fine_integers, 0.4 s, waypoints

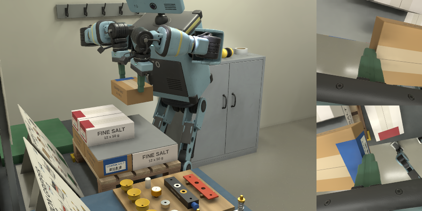R 511 59 1075, 6 11 -99, -51 -85 -13, 0. L 605 228 1071, -6 -10 -99, -49 -86 12, 0. Base. Camera 1711 1045 1453, -79 -53 -31, -55 83 -1
51132,5945,107471,-29055,8026,-457,0,60455,22807,107132,29261,-7806,-448,0,0,0,0

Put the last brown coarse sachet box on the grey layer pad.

51300,6407,107749,-28773,7934,-526,0,60052,21856,107428,28963,-7919,-500,23,3608,4507,0
